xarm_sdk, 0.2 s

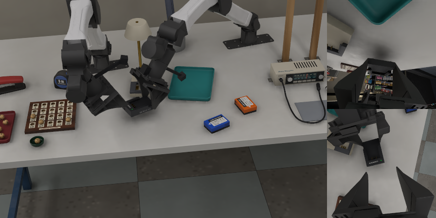R 441 -295 111, -8 46 -88, 97 23 3, 75. L 390 -187 39, 16 -57 -81, 97 26 1, 65. Camera 1859 -479 1105, -79 18 -59, 26 97 -5
right.set_servo_cartesian([440.8, -295.4, 110.7, 177.8, -27.7, 104.2])
right.set_gripper_position(850)
left.set_servo_cartesian([389.9, -187.1, 38.5, 179.1, 36.3, 104.3])
left.set_gripper_position(731)

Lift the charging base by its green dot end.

right.set_servo_cartesian([440.8, -295.3, 110.7, 177.8, -27.7, 104.2])
left.set_servo_cartesian([386.6, -188.5, 26.9, 179.8, 36.1, 102.5])
left.set_gripper_position(618)
